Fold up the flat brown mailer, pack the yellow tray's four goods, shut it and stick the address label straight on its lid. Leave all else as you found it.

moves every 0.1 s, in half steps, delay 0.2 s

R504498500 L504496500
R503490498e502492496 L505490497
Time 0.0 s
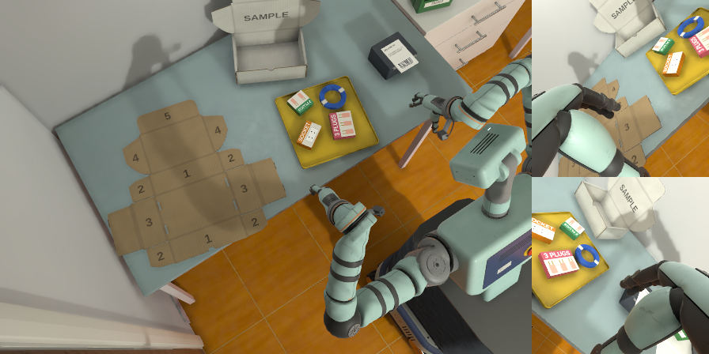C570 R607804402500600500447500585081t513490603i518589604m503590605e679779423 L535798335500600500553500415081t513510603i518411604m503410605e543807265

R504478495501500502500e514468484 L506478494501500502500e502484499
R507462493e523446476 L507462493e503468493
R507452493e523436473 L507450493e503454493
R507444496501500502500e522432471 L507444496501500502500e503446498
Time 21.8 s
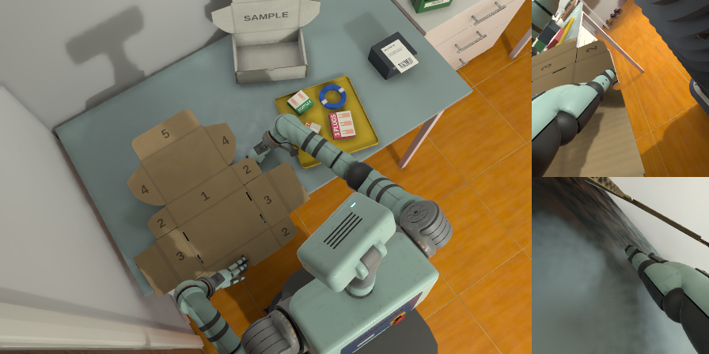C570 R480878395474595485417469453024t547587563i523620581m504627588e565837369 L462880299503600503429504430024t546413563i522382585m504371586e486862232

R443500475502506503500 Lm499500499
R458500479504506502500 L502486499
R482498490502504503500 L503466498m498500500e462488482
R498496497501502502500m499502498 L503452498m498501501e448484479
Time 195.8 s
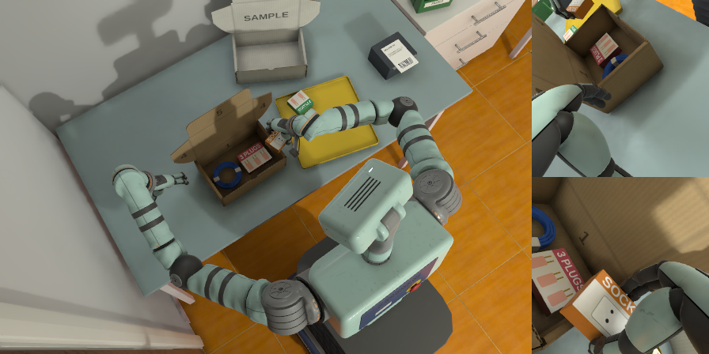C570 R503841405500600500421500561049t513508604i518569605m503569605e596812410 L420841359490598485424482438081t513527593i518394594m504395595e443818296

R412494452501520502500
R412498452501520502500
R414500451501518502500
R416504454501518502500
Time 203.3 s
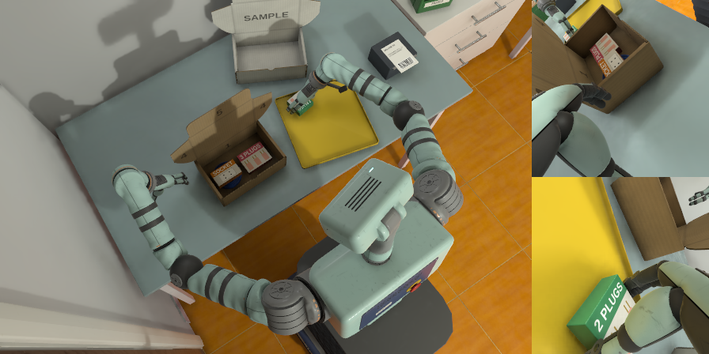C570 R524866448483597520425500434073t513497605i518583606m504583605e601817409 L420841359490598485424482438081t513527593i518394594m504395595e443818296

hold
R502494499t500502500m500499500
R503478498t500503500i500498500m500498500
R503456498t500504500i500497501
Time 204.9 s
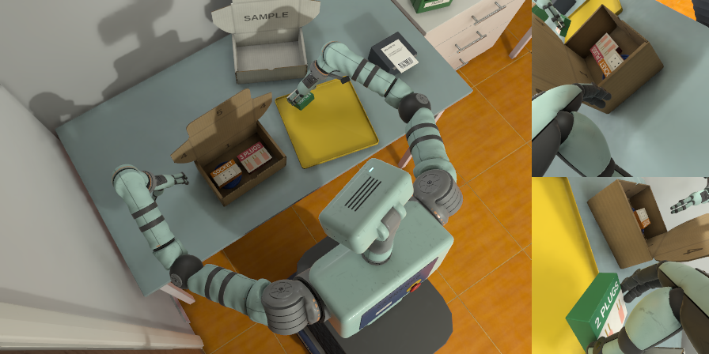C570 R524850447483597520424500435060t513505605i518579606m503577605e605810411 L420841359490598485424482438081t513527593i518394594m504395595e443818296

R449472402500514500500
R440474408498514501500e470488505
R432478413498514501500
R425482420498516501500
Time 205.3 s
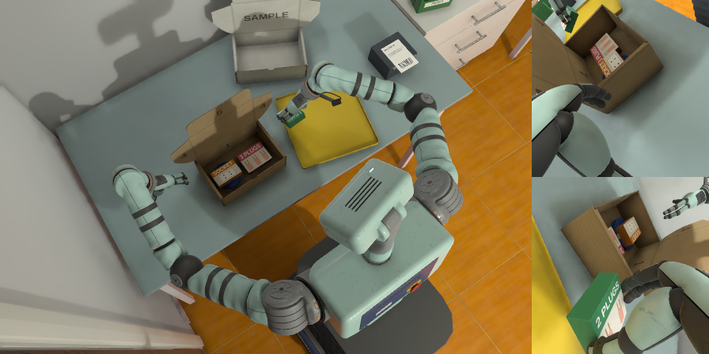C570 R514845426486596522417501444060t513505605i518579606m503576605e608809411 L420841359490598485424482438081t513527593i518394594m504395595e443818296

R421486425498516501500
R417490427500516500500
R427506438501514502500
R449530454499508503500t499509500i500494500m500499500
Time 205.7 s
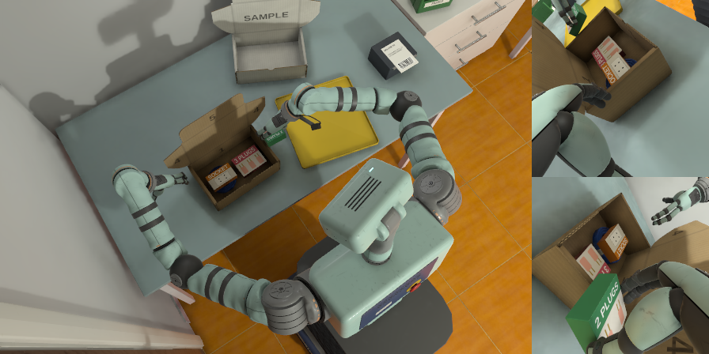C570 R498842409489597523411501454060t513504605i517578606m503575605e595807411 L420841359490598484424482438081t513527593i518394594m504395595e443818296

R474556474498504501500
R492582491500502500500
R501590502
R502554503t502507499i500495500m501496500
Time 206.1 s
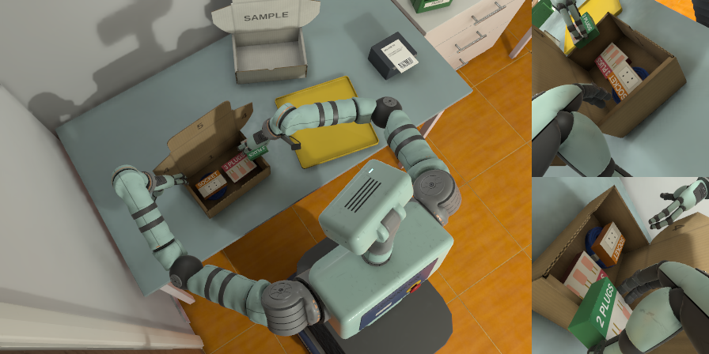C570 R486846399489596524408500461063t509501605i517578606m502576604e583810408 L420841359490598485424482438081t513527593i518394594m504395595e443818296

R504524500t501501500i500499500m500498500
R505506497t501491500i500506500m500505500
Rt500480500i500511500m500513501
Rt500479498i500513499m500514500
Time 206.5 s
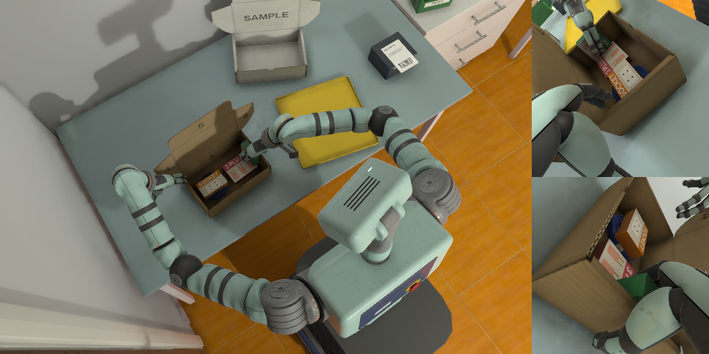C570 R485860399490597524408500461045t513514605i517571606m504573605e583818405 L420842359490598484424482438081t513527593i518394594m504395595e443818296

R503498501t500486498i500510498
hold
Ri500503499
hold
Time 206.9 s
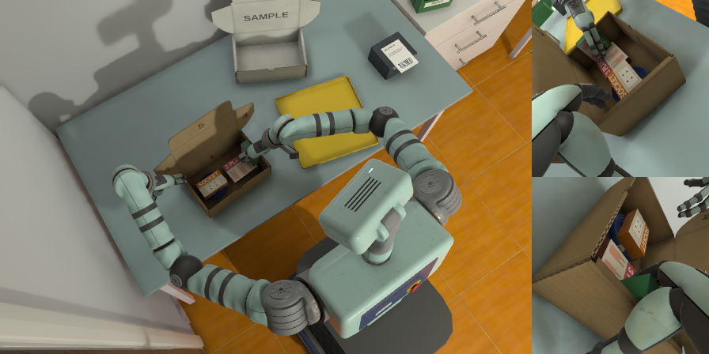C570 R485861399490597524408500461080t513493604i517585605m503587606e583818405 L420841359490598485424482438081t513527593i518394594m504395595e443818296

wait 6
R503496501
hold
R504496500
hold
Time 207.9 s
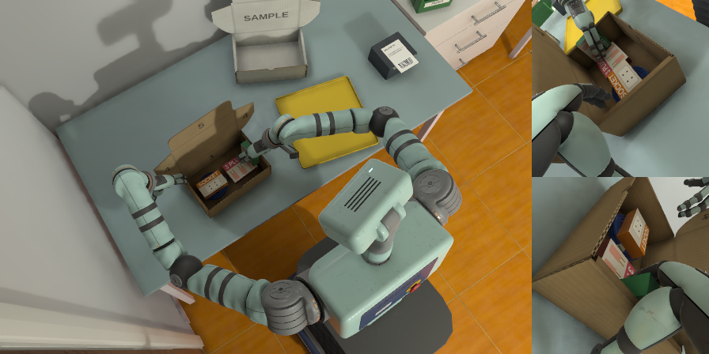C570 R485860399490597524408500461081t513491604i517588604m503588605e583818405 L420841359490598485424482438081t513527593i518394594m504395595e443818296

hold
R499464498t500498499i500502499m500503499
R497432495t500499500i500501500m500501500
R495414492500502500500
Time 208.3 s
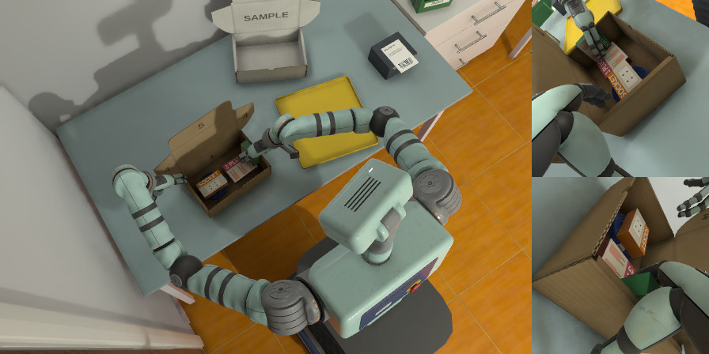C570 R486860399490597524408500461081t513491604i517588604m503588605e584818405 L420842359490598485424482438081t513527593i518394594m504395595e443818296

R495414492500506500500
R493442493503518498500t500501500
R494478494506532498500i500499500
R494494494506536498500
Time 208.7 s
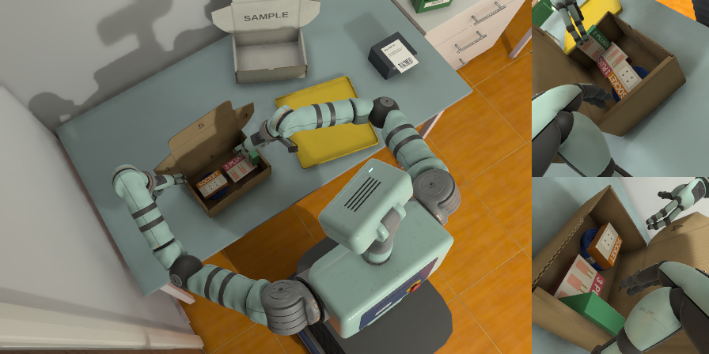C570 R484843398491596525406500465081t513490603i518589604m503589605e581809408 L420841359490598485424482438081t513527593i518394594m504395595e443818296

R494496494506536498500
R493496493507538500500
R494496494507538500500
R494498494506538498500
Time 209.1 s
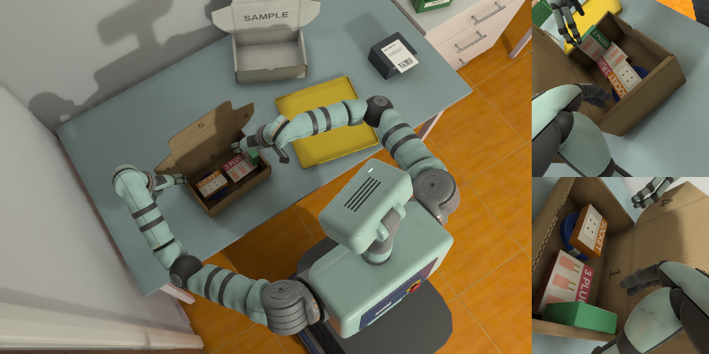C570 R482841397500595531400503492081t513491603i517588604m503589605e576805407 L420842359490598485424482438081t513527593i518394594m504395595e443818296

R492498495508538497500
R492496495508536497500
R494496494506536498500
R494496494507538500500
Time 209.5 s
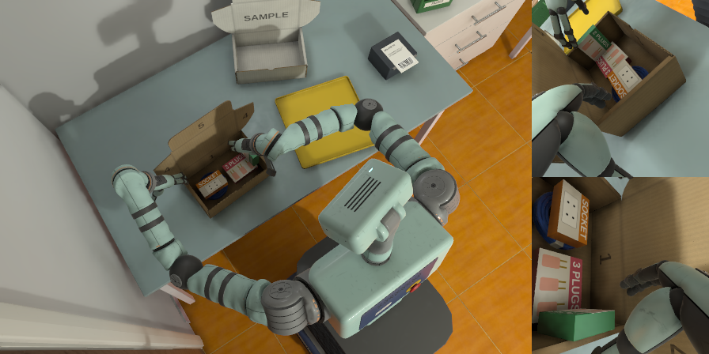C570 R480841396511593535402504521081t513491603i517588604m503589605e569804404 L420841359490598485424482438081t513527593i518394594m504395595e443818296

R495496496507538500500
R495496496508538497500
R494498494508536497500
R492498495506536498500
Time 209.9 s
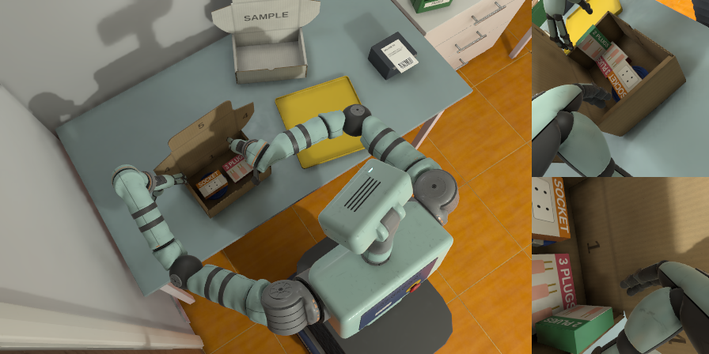C570 R479841395522591534412503548081t513491603i517588604m503589605e560802399 L420841359490598485424482438081t513527593i518394594m504395595e443818296

R493496497506538498500
R495496496507538500500
R495496496507534500500
R498496497504520500500
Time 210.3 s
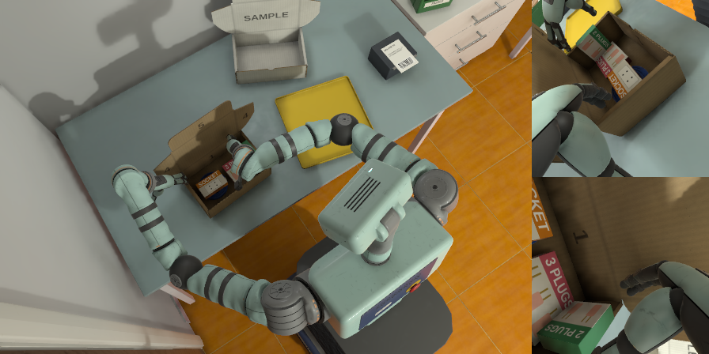C570 R477841395533589531430502571081t513491603i517588604m503589605e551801391 L420842359490598485424482438081t513527593i518394594m504395595e443818296

hold
hold
hold
hold
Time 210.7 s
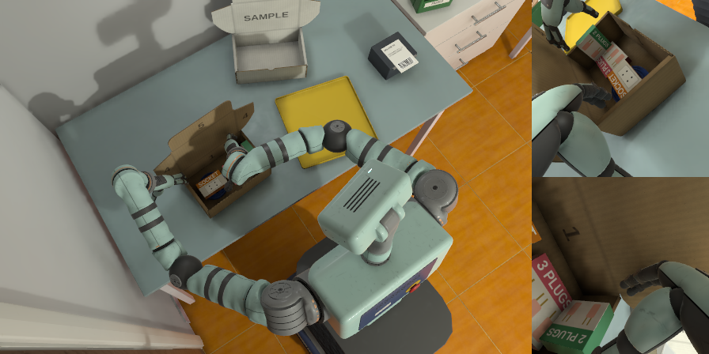C570 R476841394537588529439500579081t513491603i517588604m503589605e546800386 L420842359490598485424482438081t513527593i518394594m504395595e443818296

R509510503
R514520507
R518524510
R518524510t500506501m500497500
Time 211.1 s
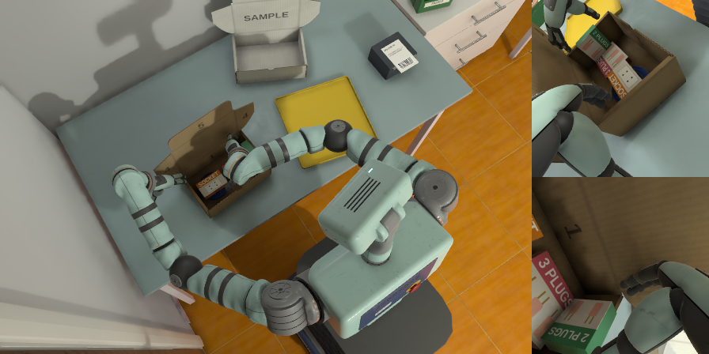C570 R477843395537588529439500579081t513491603i517588604m503589605e547801387 L420842359490598485424483438081t513527593i518394594m504395595e443818296

R514522507i500495501m500495500
R513518506i500493501m500495500
R509510503t500503501i500497501m500499500
Rt500506501i500496501m500499500
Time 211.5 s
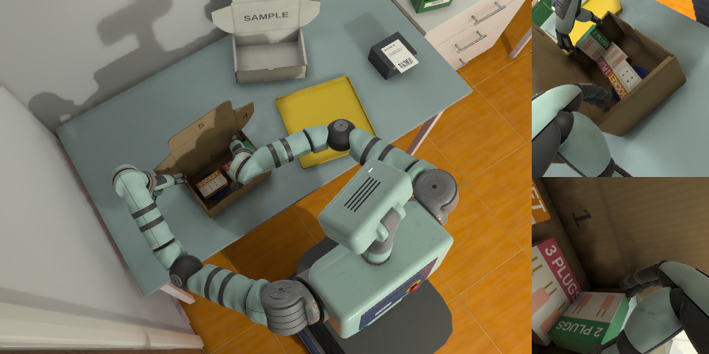C570 R480849397537588529439500579077t513495604i517585605m503585605e549804389 L420841359490598485424482438081t513527593i518394594m504395595e443818296

Rt500501500i500499500m500497500
R503496498t500501500i500498500
Rt500503500i500497500m500495500
Ri500496500m500495500
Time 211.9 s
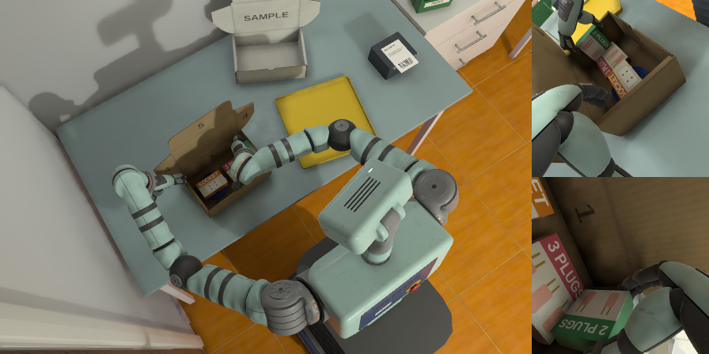C570 R480850397537588529439500579070t513499605i517581606m503583605e550805389 L420841359490598485424482438081t513527593i518394594m504395595e443818296

Rt500504500i500496500m500495500
Rt500503500i500496500m500495500
Rt499500500i501500500m500499500
Rt500505500i500498500m500499500
Rt500510500i500496500m500498500
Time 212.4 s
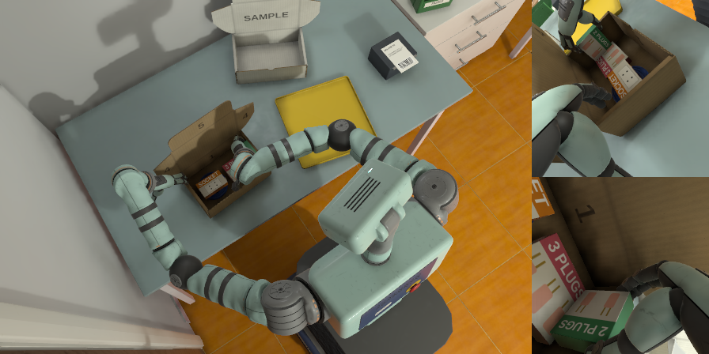C570 R480850397537588529439500579064t513501605i517577605m503577605e550805389 L420842359490598485424482438081t513527593i518394594m504395595e443818296

Rt500512501i500494501m500497500
R500488496494500509500t500512500i500492500m500495500
R496480493488500518500m500494500
R498484494492500513500
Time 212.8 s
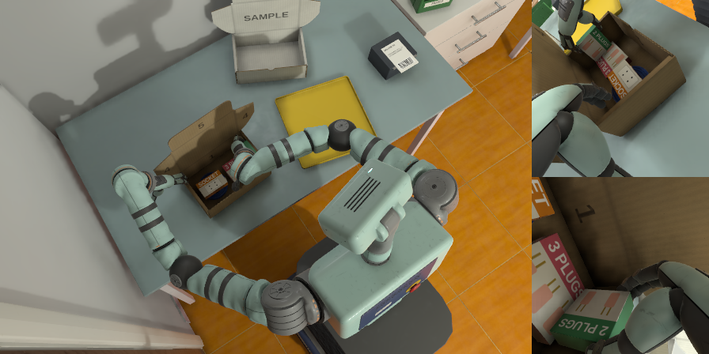C570 R480850397537588529439500579062t513503605i518577605m503578605e550805389 L420841359490598485424482438081t513527593i518394594m504395595e443818296

hold
R502496499498500501500
hold
hold
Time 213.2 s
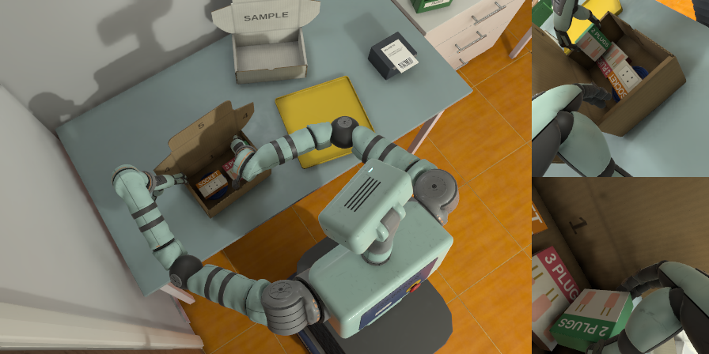C570 R479848396530593524439499579061t513503605i518576605m503576605e552805391 L420841359490598485424482438081t513527593i518394594m504395595e443818296

R501496497490500511500
R497496492484500523500
R495496492480500527500
R496496493480500527500
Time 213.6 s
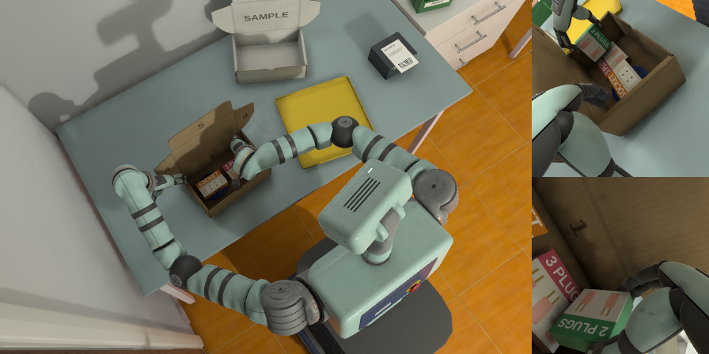C570 R478848396527594520439500579061t513503605i518576605m503576605e553805392 L420842359490598485424483438081t513527593i518394594m504395595e443818296

R496496493480500527500
R493498493480500527500
R492502491480500527500
R492506491480500527500
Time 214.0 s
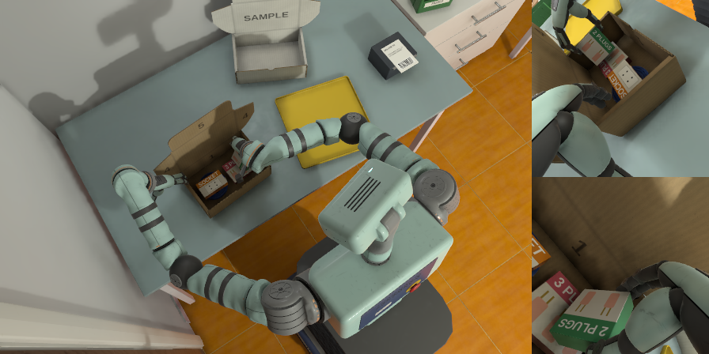C570 R476848394506600505439500579061t513503605i518576605m503576605e559809396 L420841359490598485424482438081t513527593i518394594m504395595e443818296

R492508491480500527500
R492510491480500527500
R496512493480500525500
R503514498484500520500
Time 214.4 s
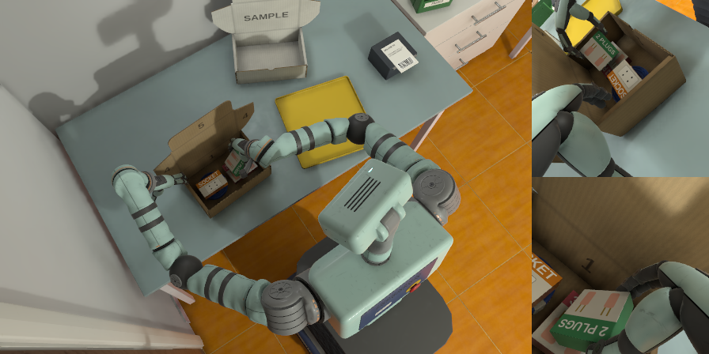C570 R473850391486598490439500579061t513503605i518576605m503576605e565815398 L420842359490598485424483438081t513527593i518394594m504395595e443818296

R510516505490500514500
R515520509495500508500t502512500m500496499
R515520509498500504500
R513520506
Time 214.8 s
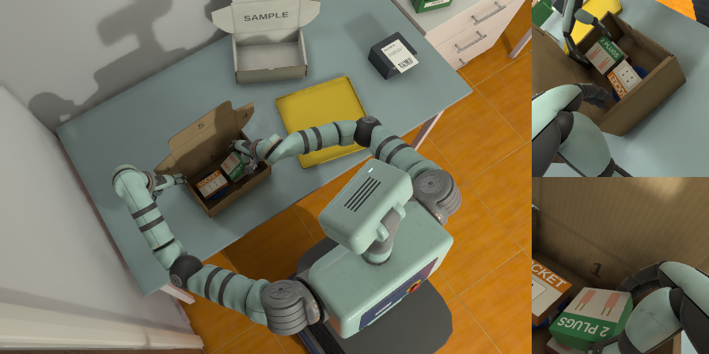C570 R472853391472593478439500579061t513503605i518576605m503576605e572821399 L420841359490598485424482438081t513527593i518394594m504395595e443818296

R510520505
R507516503t500509500i499495501m500497500e504502500
R506508501t500503500i500498500m500499500e500498500
Rt500499500i500501500m500501500e497498499
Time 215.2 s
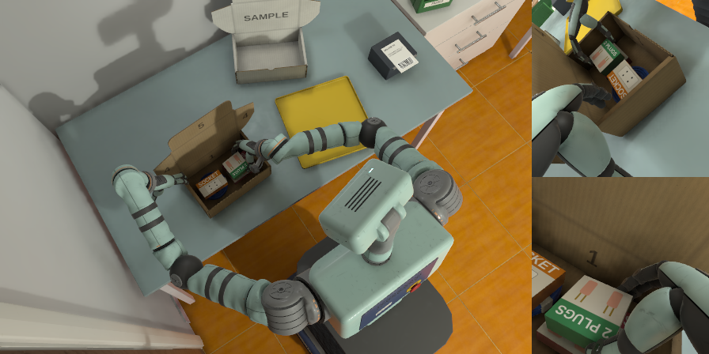C570 R475858393470593477439500579061t514503605i518576605m503576605e576824399 L420841359490598485424482438081t513527593i518394594m504395595e443818296

R502498499t500499500m500501500
Rt500498500i500502500m500502500
Rt500498500i500502500m500503500
Rt500495500i500506500m500505500
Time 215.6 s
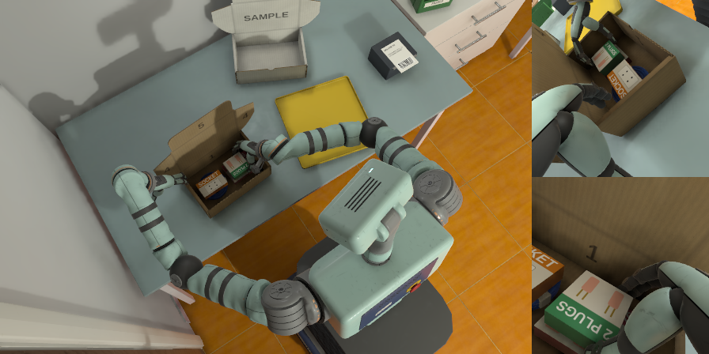C570 R475859393470593478439500579064t514501604i518578605m503578605e576824399 L420842359490598485424482438081t513527593i518394594m504395595e443818296

Rt499492500i500508500m500508500
hold
hold
hold
